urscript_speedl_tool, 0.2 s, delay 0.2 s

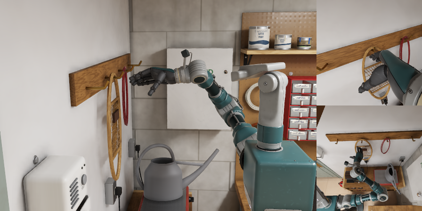R -66 197 1228, -76 50 -42, -61 -35 71, 96, tips 15 -12 123, 21 106 124, 4 106 125, -13 107 122, -28 104 102. Camera 997, 0 22 98, 100 1 0

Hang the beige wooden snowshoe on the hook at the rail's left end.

speedl(in_tool([-0.115, 0.040, 0.046, -0.62, 0.78, 0.48]), a=5)
rq_move(0)
set_thumb([0.000, 0.000, 0.000])
set_index([0.000, 0.000, 0.000])
set_middle([0.000, 0.000, 0.000])
set_ring([0.000, 0.000, 0.000])
set_little([0.000, 0.000, 0.000])
